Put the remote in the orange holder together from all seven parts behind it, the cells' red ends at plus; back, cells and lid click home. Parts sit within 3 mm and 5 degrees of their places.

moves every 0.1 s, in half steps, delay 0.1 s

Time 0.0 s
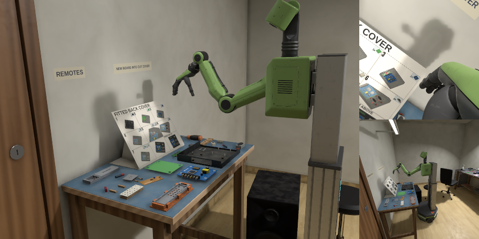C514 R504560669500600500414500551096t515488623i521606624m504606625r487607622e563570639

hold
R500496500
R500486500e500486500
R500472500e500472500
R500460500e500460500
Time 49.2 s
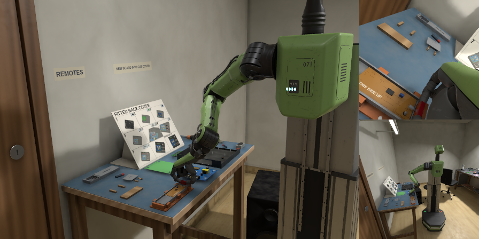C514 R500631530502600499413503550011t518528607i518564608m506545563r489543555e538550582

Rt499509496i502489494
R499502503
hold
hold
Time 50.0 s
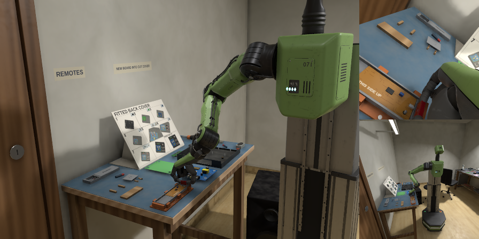C514 R500632530502600499413503550011t517528606i518565608m506545563r489543555e538550583

hold
R498498501
R498496501
hold
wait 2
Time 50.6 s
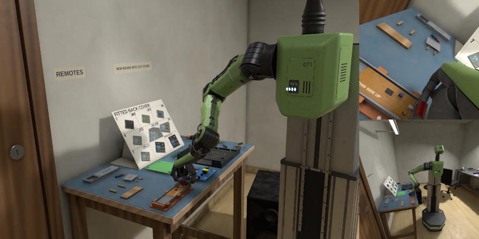C514 R500631530502600499413503550011t517528607i518565608m506545563r489543555e537549583

R502500499502506499500
R501500497503510501500
R501500497502508499500
hold
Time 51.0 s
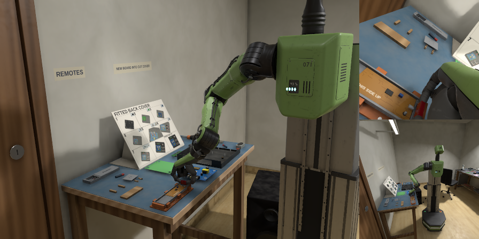C514 R500631530502600500416502553011t517528607i518565608m506545563r489543555e539552582

hold
hold
R497498499500502500500
R497496499
R497498499
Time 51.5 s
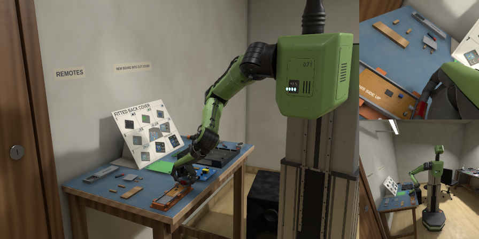C514 R500631530501600500416501555011t517528607i518565608m506545563r489543555e540553581

R498500501
R500502500
hold
R502500499
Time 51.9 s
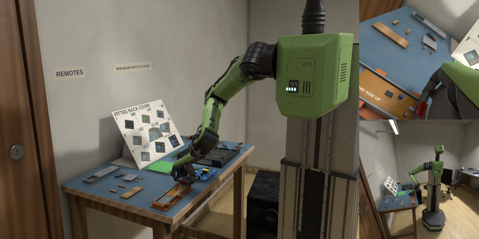C514 R500631530502600500416501555011t517528607i518565608m506545563r489543555e540553581

R503500498
R502500499
R501500502
R499502503
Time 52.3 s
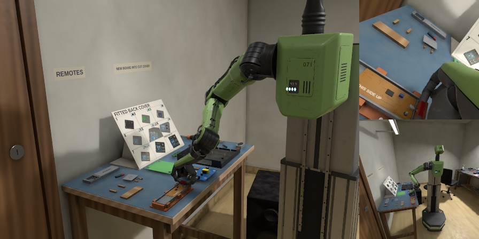C514 R500631530502600500416501555011t517528607i518565608m506545563r489543555e540553581

R499502503
hold
R500502500
hold
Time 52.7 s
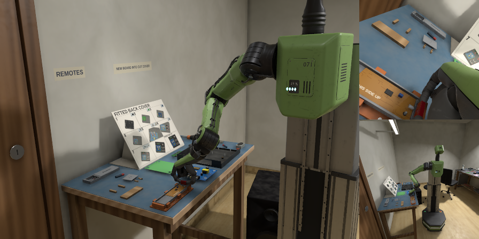C514 R500632530502600500416502555011t517528607i518565608m506545563r489543555e540553581

Rt502509497
hold
hold
R500500500
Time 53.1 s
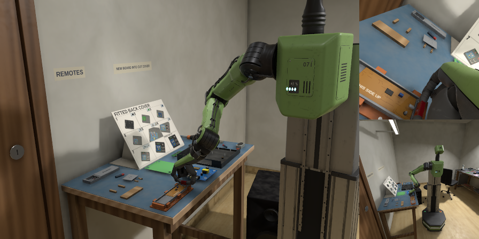C514 R500632530502600500416502555011t518528607i518564608m506545563r489543555e540553581

hold
hold
hold
Rt500506497i501493497
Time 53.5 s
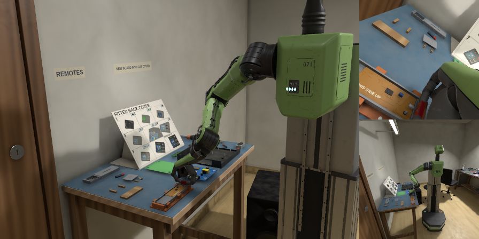C514 R500632530502600500416502555012t518528607i518564607m506545563r489543555e540553581

Rt500501500i500499500
Rt500499500i500501500
Rt500497500i500503500
Rt500496500i500503500
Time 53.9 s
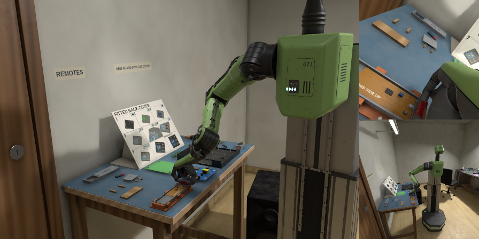C514 R500632530502600500416502555013t518527607i518566608m506545563r489543555e540553581

Rt500496500i500503500
Rt499498500i499503500m500499503r500499503
Rm500500506r500499505
Rm500500506r501499505
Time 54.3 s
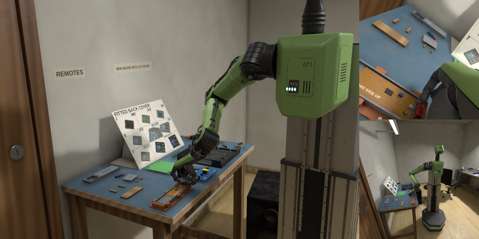C514 R500632530502600500416502555018t518523607i517569608m506544565r489542557e540553581

Rm500500506r501499506
Rt500501499m500499505r500499505
Rm500499504r500499504
Rr500499503
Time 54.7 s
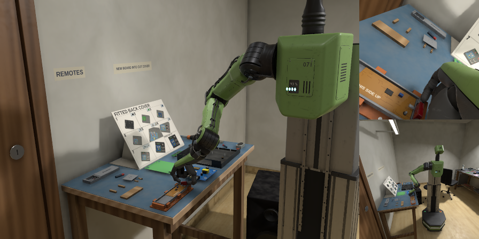C514 R500632530502600500416502555018t517523607i517570608m506543572r490541564e540553581

R500500500
R497500502r500500501
R495502503
R495502503
R497500502500500500500
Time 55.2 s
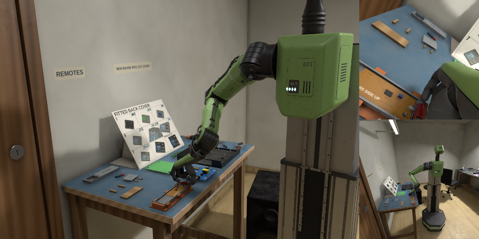C514 R500632530502600500416501555017t517524606i517570608m506543574r490540566e540553581

hold
hold
R505500497
R507500496499500498500
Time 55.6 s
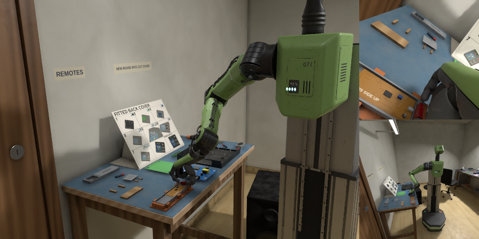C514 R499632531501600500416501554017t517524606i517570608m506543574r490540566e540553582

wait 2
R502500499
hold
R500496500
R500484500e500484500
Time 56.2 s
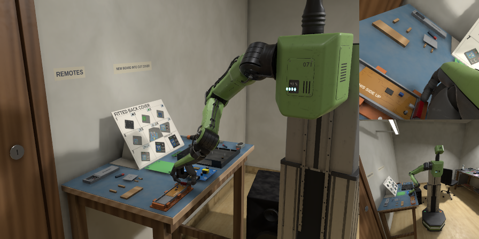C514 R500632530502600500416502554017t517524606i517570608m506543574r490540566e540553582

R500468500e500468500
R500454500e498454501
R500450500e496450500
R500452500e500452500
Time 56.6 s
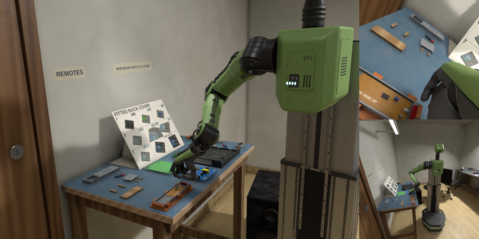C514 R500626530502600500416502554017t517524606i517570608m506543574r490540566e540547582

R498464501e502464499
R498482501
hold
hold
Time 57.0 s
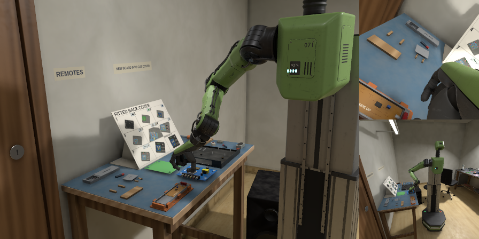C514 R500619530502600500416502554017t517524606i517570608m506543574r490540566e540540582

hold
hold
Rt500499501i500501501m500500501
Rt500496507i500506509m500501509
Rt501485515i501519516m499507528
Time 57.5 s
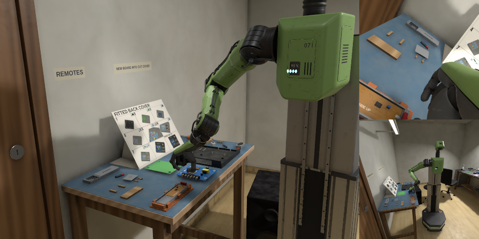C514 R500619530502600500416502554018t517523607i517571609m506543574r490540566e540540582

Rt501473517i505529515m499533546
Rt498471510i506527507m500557540
Rt497480502i504513501m501549521
Rt497490498i503505499m501533504
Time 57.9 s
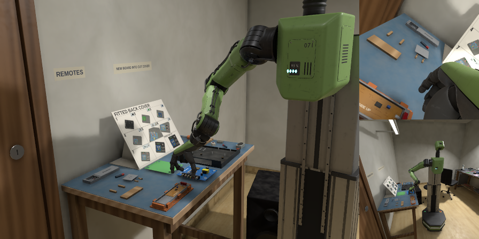C514 R500619530502600500416502554084t517494625i522603625m506585625r490540566e540540582

Rm501514500
hold
B500500499
B500500490
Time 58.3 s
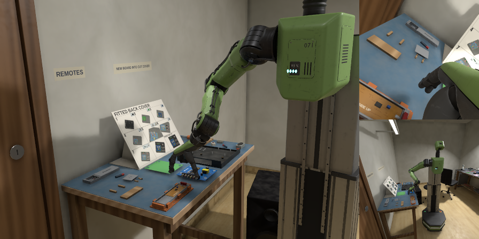C514 R500619530502600500416502554096t515488623i524606624m507606626r490540566e540540582

B500500475
B500500461
B500500458
B500500469
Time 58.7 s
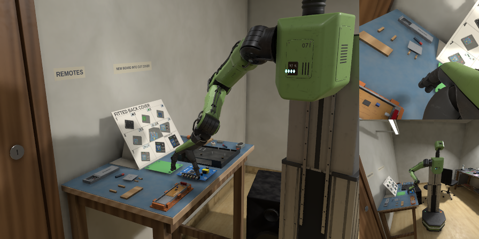C514 R503619538502600500421502561096t515488623i524606624m507606626r490540566e549540587

B501500485
B504500489
B509500477
B515499460
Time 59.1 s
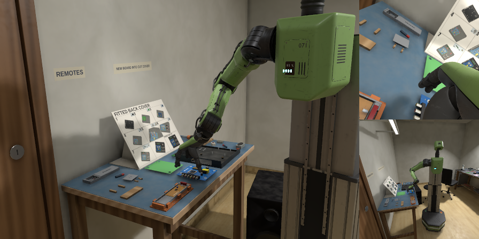C514 R505619543502600499424502565096t515488623i524606624m507606626r490540566e551539589

B520499446
R501500502 B523499436
B526498429
B527498424
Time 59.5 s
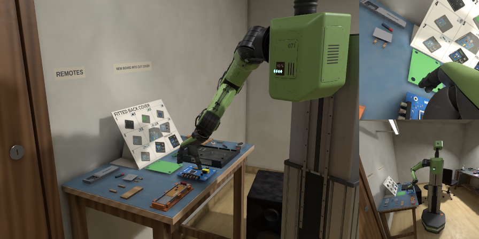C514 R508619555502600499436502577096t515488623i524606624m507606626r490540566e562539593

B528498425
B526498429
B524498436
B520499445
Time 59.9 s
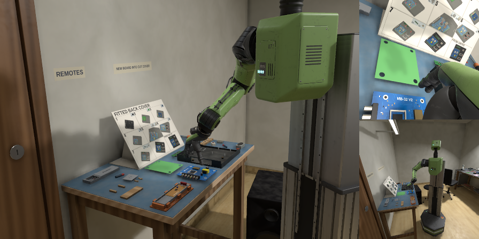C514 R514619569502600499454502589096t515488623i524606624m507606626r490540566e575539594

B516499458
B510499471
B505500486
R499498498
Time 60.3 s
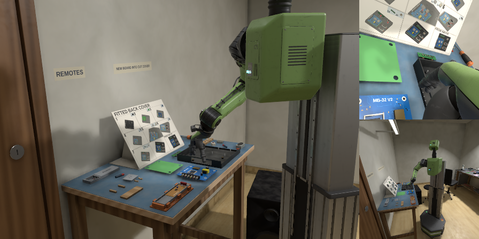C514 R518619575502600499464502593096t515488623i524606624m507606626r490540566e580539593

hold
hold
hold
R480498493499496503500t500506502i500497501m500498500
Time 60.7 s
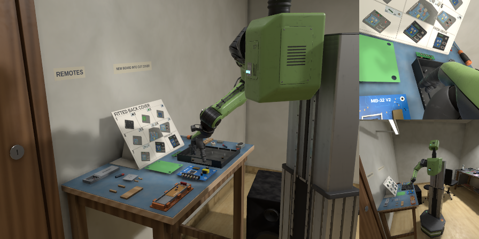C514 R518618575501600499464502593096t515488623i524606624m507606626r490540566e580540593

R456496484497490506500t500516501i500489501m500489500
R429494474494482510500i500489501m500488500
R408490468494476513500t500511500i500489500m500489500
R390486466495474515500t500503500i500491500m500490500
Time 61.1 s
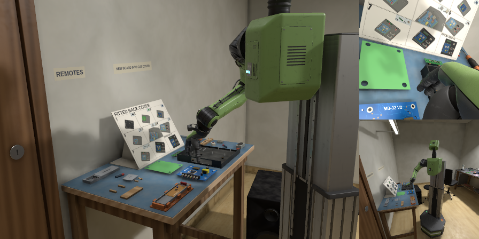C514 R510618572498600496458502591080t515501625i524595626m507597626r490540566e578544591

R380482468497474515500t500503500i500496500m500495500
R374482474499476514500i500497500m500495500
R373486481503478512500t500505500i500501500m500499500
R372494491505482509500t500501500i500498500m500498500
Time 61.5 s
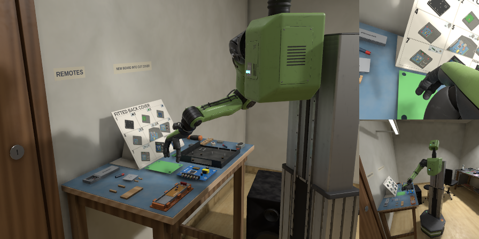C514 R485615565489599493442499581067t515506625i524588626m507589626r490540566e570556584

R372504498505486504500t500506500i500498500m500497500r500500499
R371516505504488500500t500499500i500499500m500499500r500500499
R371524508503490494500t500498500r500501500
R371524508503490489500r500500501
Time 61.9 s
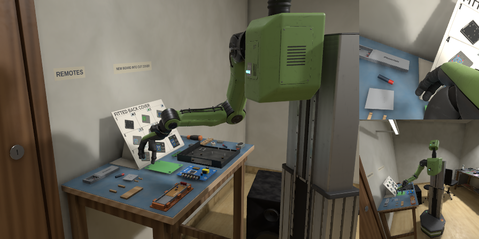C514 R458616563487599494433495574061t515510625i524587626m506586626r490540566e553569570

R369518504505486488500
R370504503506482490500
R373490504504480491500
R383474505506480494500
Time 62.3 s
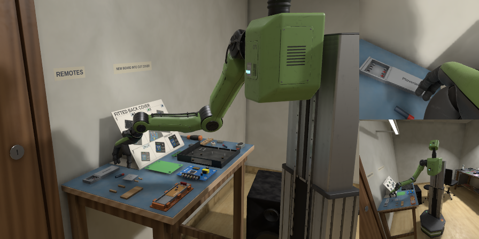C514 R431620563496600496425499567065t515507625i524587626m506587626r490540566e526571555

R395464506507478496500
R421466504505482497500
R445472502503488498500
R475484501503494501500
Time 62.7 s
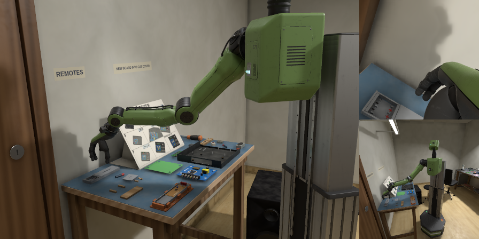C514 R408613563500600499416501554065t515507625i524587626m506587626r490540566e501557545

R492494502501498502500
hold
hold
hold
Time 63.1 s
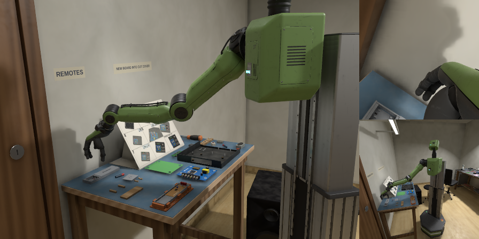C514 R406612563500600500415500552065t515507625i524587626m506587626r490540566e500557545

R500508500e501510502
R500524500e500526500
R500542500e500540500
R500552500e499546498
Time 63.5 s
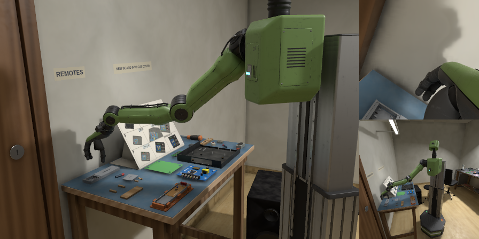C514 R406614563500600500415500552065t515507625i524587626m506587626r490540566e500559545

R499554498e499546498
R499550498e499546498
R500546500e500546500
R500542500e501546502
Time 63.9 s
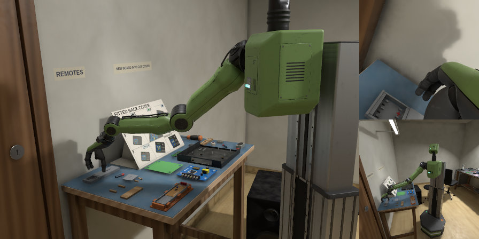C514 R405626563500600500415500552065t515507625i524587626m506587626r490540566e500571545

R500532500e501544502
R500516500
hold
hold
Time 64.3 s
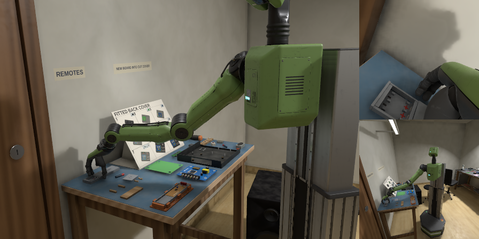C514 R405632563500600500415500552065t515507625i524587626m506587626r490540566e500577545

hold
hold
Rt500503500i500498500m500497500
Rt500504500i500497500m500495500
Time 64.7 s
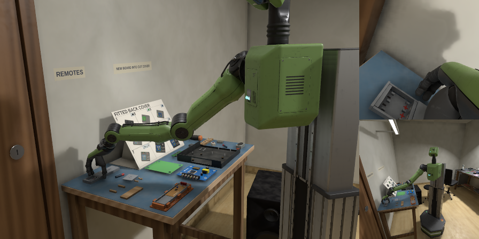C514 R405631563500600500415500552065t515507625i524587626m506587626r490540566e500577545

Rt500504500i500497500m500495500
R502500499t500504500i500496500m500495500
Rt500504500i500496500m500495500
Rt500504500i500496500m500495500
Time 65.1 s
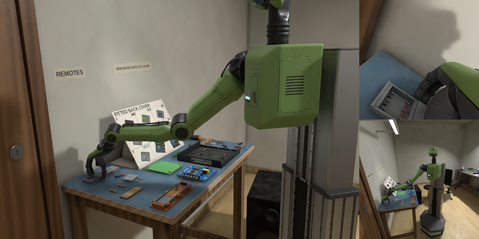C514 R406632563500600500415500552056t515511625i523584626m506581626r490540566e500577545

Rt500504500i500496500m500494500
Rt500504500i500495500m500494500
Rt500504500i500495500m500498500
Rt500499500i500494500m500500499
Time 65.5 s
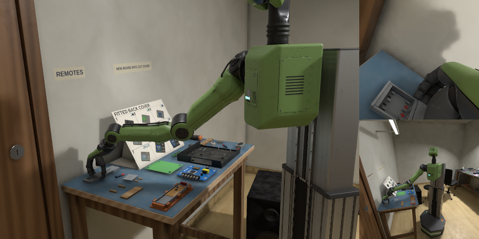C514 R406632563500600500415500552047t515515625i523578626m506575626r490540566e500577545

Ri500494500
Rt500503499i500498499m500497499
Rt500512499i500497499m500494499r500500498
Rt501518498i499495499m500492499r500500497
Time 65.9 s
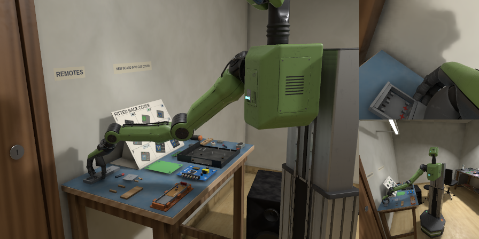C514 R406632563500600500415500552045t515514624i524574625m506574625r490540566e500577545

Rt501518497i499493499m500492498
Rt501517497i499492499m499490498r500500497
Rt501517497i499491498r500500497
hold
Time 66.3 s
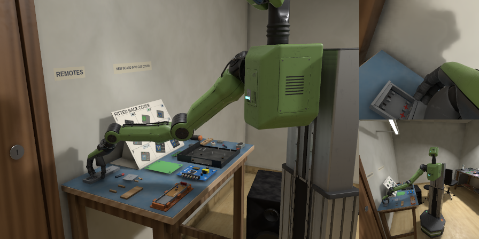C514 R406632563500600500415500552043t515516624i523574626m507574625r490540563e500577545

Rr500500497
hold
R500490500i500492499r500501497e500492500
R500474500e500476500
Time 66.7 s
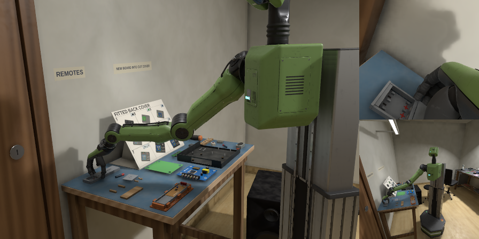C514 R406632563500600500415500552043t515516624i523574625m506574625r490540560e501577545

R500458500e500462500
R500448500r500501498e500456500
R502448499e500456500
R500454500e500456500
